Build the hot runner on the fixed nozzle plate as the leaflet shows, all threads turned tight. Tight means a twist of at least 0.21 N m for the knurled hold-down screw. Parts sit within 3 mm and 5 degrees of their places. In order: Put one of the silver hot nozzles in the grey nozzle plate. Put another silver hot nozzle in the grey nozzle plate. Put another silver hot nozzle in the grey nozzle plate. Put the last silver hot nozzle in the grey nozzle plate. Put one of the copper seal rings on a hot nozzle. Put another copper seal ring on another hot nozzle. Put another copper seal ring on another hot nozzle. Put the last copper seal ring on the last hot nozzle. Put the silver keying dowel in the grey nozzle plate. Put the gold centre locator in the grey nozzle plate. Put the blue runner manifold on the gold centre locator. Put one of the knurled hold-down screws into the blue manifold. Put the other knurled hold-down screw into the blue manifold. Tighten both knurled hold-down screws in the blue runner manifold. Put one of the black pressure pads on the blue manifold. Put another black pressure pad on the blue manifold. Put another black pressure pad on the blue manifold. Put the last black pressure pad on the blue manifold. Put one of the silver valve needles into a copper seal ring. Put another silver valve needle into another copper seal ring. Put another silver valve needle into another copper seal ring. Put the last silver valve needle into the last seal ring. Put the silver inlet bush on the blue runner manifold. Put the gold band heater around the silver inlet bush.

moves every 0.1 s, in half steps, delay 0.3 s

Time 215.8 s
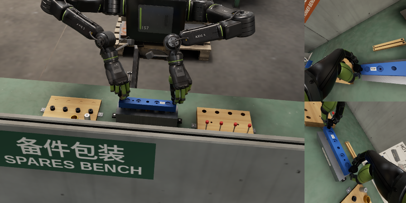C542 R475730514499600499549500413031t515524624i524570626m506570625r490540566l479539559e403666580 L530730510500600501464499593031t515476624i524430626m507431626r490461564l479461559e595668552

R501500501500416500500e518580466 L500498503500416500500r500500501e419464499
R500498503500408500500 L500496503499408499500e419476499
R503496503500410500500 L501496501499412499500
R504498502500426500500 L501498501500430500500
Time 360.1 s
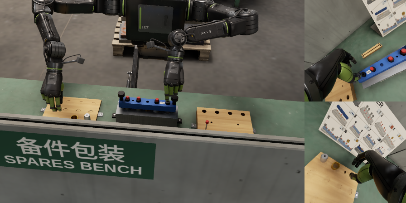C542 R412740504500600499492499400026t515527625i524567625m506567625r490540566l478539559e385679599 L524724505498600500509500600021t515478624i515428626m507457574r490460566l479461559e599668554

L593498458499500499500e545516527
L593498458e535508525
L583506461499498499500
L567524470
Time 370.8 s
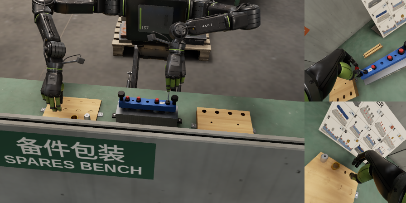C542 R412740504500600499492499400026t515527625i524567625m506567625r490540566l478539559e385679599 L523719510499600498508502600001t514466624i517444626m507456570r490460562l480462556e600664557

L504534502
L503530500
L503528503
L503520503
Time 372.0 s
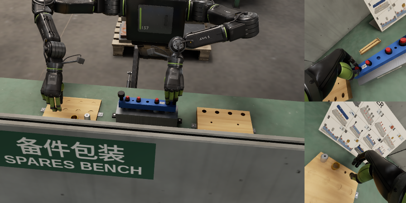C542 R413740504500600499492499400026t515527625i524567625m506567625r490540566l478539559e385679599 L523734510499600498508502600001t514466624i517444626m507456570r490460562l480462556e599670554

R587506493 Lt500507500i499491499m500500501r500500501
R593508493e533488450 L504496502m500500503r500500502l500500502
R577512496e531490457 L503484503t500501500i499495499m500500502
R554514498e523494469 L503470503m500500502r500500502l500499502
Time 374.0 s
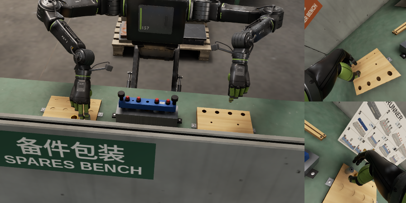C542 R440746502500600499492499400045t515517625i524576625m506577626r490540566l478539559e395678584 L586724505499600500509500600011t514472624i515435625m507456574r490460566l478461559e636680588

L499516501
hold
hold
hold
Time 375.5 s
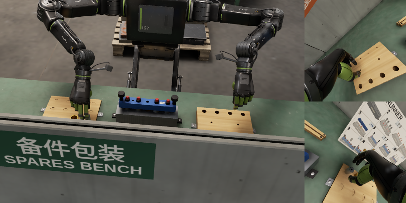C542 R440747502500600499492499400044t515518625i524576625m506576626r490540566l478539559e395678584 L591733505500600500509500600011t514472624i515435625m507456574r490460566l478461559e638684591

R500514503t500504500i500495500m500495500
R499506501t500505500i500495500m500494500
R499502501t500505500i500495500m500495500
Rt500505500i500495500m500494500
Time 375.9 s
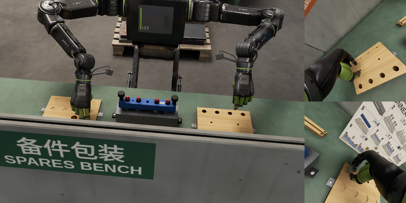C542 R440751502500600500492500400031t515524625i524570625m506570626r490540566l478539559e395681583 L590733504500600500509500600011t514472624i515435625m507456574r490460566l479461559e638684591

Rt500500499i500497500m500499500
Rt500506498i500498499m500497498
Rt501512496i499496498m500495497r500500497l501500498
Rt501516496i499494498m500493497
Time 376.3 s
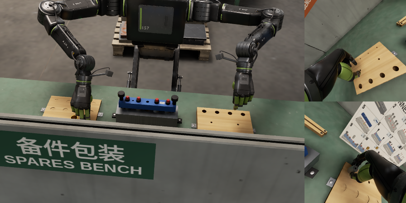C542 R440753501500600499492499400020t515529625i524564626m506564626r490540566l478539559e395681583 L590733505500600500509500600011t514472624i515435625m507456574r490460566l478461559e638684591

Rr500500497l501501497
R500496503r500500497
R500484503t501513496r500500497l501500498
R499468501i499493498r500500497l500500498
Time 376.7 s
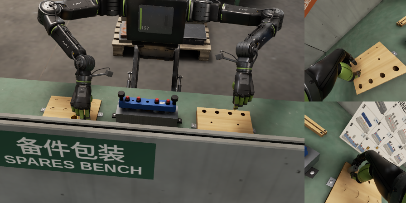C542 R440753501500600499492499400019t515529624i524563625m506563625r490540565l479539558e395681583 L590733504500600500509500600011t514472624i515435625m507456574r490460566l478461559e638684591

R499446501e499472508
R500428503r500501497l500500498
R501420501 L500498503
R500420500r500501498l500501498
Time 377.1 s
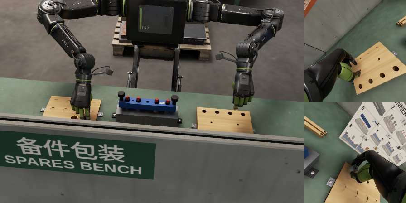C542 R440750502500600500492500400018t515531624i524563625m506563625r490540561l479540555e395680584 L590733504500600500509500600011t514472624i515435625m507456574r490460566l479461559e638684591

R499420501
R501422501r500501498l500501498e505468506
R514424504500502500500e513464499
R535428506e520464493
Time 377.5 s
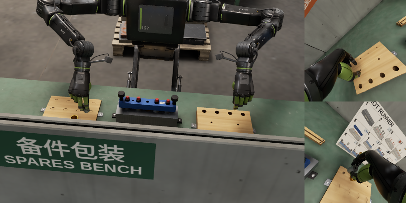C542 R440734502500600499492499400018t515530624i524563625m506563625r490541558l479540553e394674586 L591733505500600500509500600011t514472624i515435625m507456574r490460566l478461559e638684591

R567452513r499502499l500501499e531470478
R594476516e543472464
R605492516e552474456
R608498517e557476455
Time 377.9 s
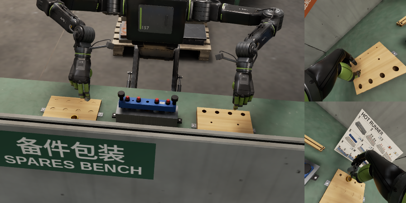C542 R442720502500600499491499400018t515531624i524563625m506563625r490541556l478541551e397666587 L590733504500600500509500600011t514472624i515435625m507456574r490460566l478461559e638684591

R608498519501500499500e564478454
R608498519e569480458
R607496518e576480459
R605498519e579484462
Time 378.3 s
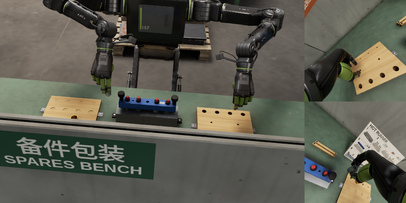C542 R466716505500600499491499400018t515531624i524563625m506563625r490543556l478542550e407661578 L591733504500600500509500600011t514472624i515435625m507456574r490460566l478461559e638683591

R599504519e579490465
R587514517501500499500e573498468
R552530510
R517544504
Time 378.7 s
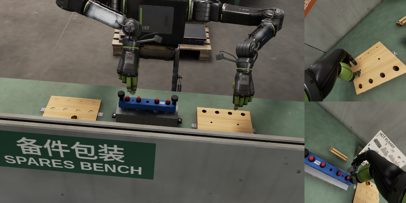C542 R490716509500600500491500400018t515531624i524563625m506563625r490543556l478542550e424656570 L591733505500600500509500600011t514472624i515435625m507456574r490460566l478461559e638684591

R500540503
R497522503t502512496
R497508503
R500500503
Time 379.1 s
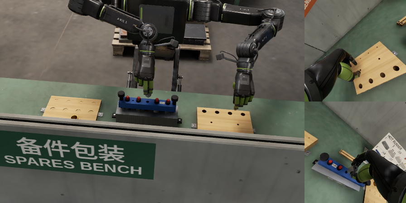C542 R503721511500600501491501400018t515531624i524563625m506563625r490543556l478542550e434658564 L591733504500600500509500600011t514472624i515435625m507456574r490460566l478461559e638683591

hold
hold
hold
hold
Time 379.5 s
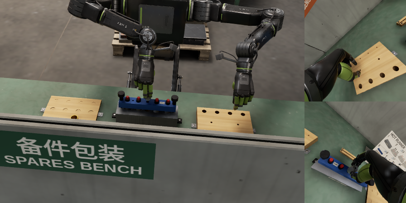C542 R503726511501600501491501400018t516530624i524563625m506563625r490543556l478542550e434660563 L591733505500600500509500600011t514472624i515435625m507456574r490460566l478461559e638683591

R497496503
R496496501
hold
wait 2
Rt501512497l501499502
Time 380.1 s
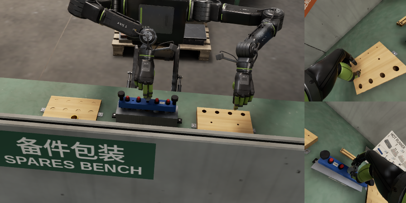C542 R502726511501600501491501400018t516530624i524563625m506563625r490543556l478542550e434660563 L591733505500600500509500600011t514472624i515435625m507456574r490460566l478461559e638683591

hold
hold
Rl501499501
hold
Rl501499501
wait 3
R498502507496500501500
R499508508493500501500
R498508507
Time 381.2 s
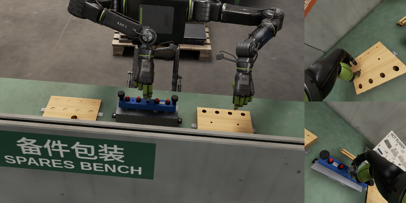C542 R502726511501600501491501400018t516530624i524563625m506563625r490543556l479540553e434660563 L591733505500600500509500600011t514472624i515435625m507456574r490460566l478461559e638683591

R497504503
hold
R499500501
R497502503
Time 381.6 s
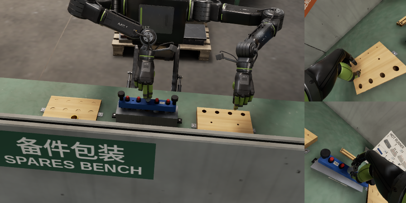C542 R502728512500600498491498400018t516530624i524563625m506563625r490543556l479540553e434660563 L591733505500600500509500600011t514472624i515435625m507456574r490460566l478461559e638683591

R497502503
hold
R500498503
hold
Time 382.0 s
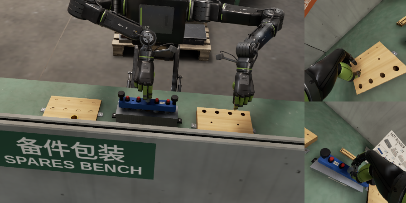C542 R502729512500600498491498400018t516530624i524563625m506563625r490543556l479540553e434661563 L591733504500600500509500600011t514472624i515435625m507456574r490460566l478461559e638683591

hold
hold
hold
R497500503
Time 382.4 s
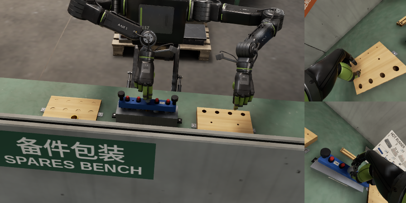C542 R502729512500600498491498400018t516530624i524563625m506563625r490543556l479540553e434661563 L591733504500600500509500600011t514472624i515435625m507456574r490460566l478461559e638683591

R497504503
R499506501
R499504501
hold
hold
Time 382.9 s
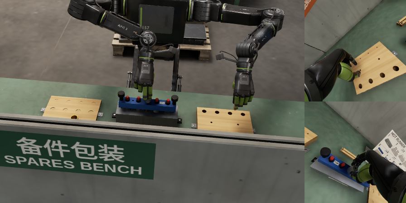C542 R502730512500600498491498400018t516530624i524563625m506563625r490543556l479540553e434661563 L591733505500600500509500600011t514472624i515435625m507456574r490460566l478461559e638683591

hold
Rt501506499i499497499m500497499l500499501
Rt500501500i500499500m500499500l500500501
Rt500498500i500502500m500502500l500501500
Rt500496500i500504500m500504500l500501500
Rt500490500i500511500m500512500r500499502l501500501
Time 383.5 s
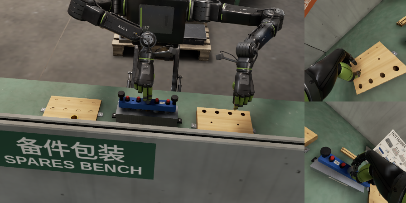C542 R502731512500600498491498400018t516530624i524563625m506563625r490543556l479540553e434662562 L591733505500600500509500600011t514472624i515435625m507456574r490460566l478461559e638683591

Rt500484500i500517500m500517500r500498505l500500503
Rt499488500i500513500m500513500r500499504l500500503
Rr501497504l500500503
Rr501498504
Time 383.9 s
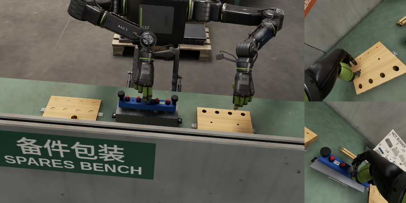C542 R502730512500600498491498400024t516527624i524566625m506566625r490543556l478540553e434662562 L591733505500600500509500600011t514472624i515435625m507456574r490460566l478461559e638683591

Rr500498504l501500502
Rr500500502
Rr500500502l501499503
hold
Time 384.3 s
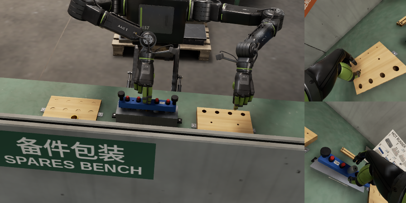C542 R502730512500600498491498400052t515513624i524581625m507580626r490540562l478540557e434662562 L591733505500600500509500600011t514472624i515435625m507456574r490460566l478461559e638683591

Rl500500501
Rr500501501l500500501
Rl501500500
R499492501l500499500e505490503
R499478501
R489462502
R470450500
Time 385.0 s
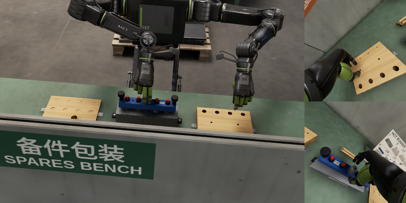C542 R502730512500600498491498400053t515513624i524581625m507581626r491540566l479539560e434662562 L591733505500600500509500600011t514472624i515435625m507456574r490460566l478461559e638683591

R444456497
R411478493l500501500
R392492489e420508539
R386498489e422508545
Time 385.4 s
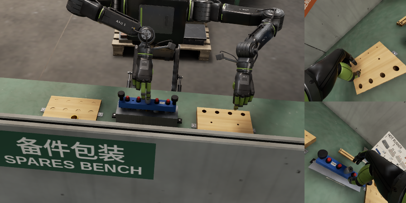C542 R500723511500600498491498400053t515513624i524581625m507581626r491540566l478538560e431658565 L591733505500600500509500600011t514472624i515435625m507456574r490460566l478461559e638683591

R390498490
R390498490
R390498490501500501500
R389498489e445522546
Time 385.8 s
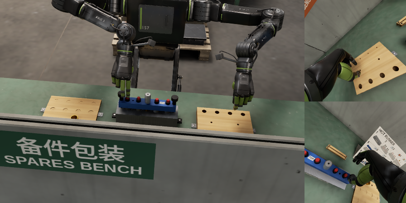C542 R478721509500600498491498400053t515513624i524581625m507581626r491540566l478539560e414659574 L590733504500600500509500600011t514472624i515435625m507456574r490460566l478461559e638683591

R389500489e450522547
R390498490500500500500e456524544
R393504491e462524542
R401514491e471524531
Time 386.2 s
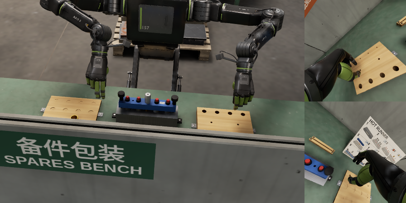C542 R454721506500600499491498400053t515513624i524581625m507581626r491540566l478539560e400664584 L591733505500600500509500600011t514472624i515435625m507456574r490460566l478461559e638683591

R427530493500500500500
R460548498
R486558502
R499558501
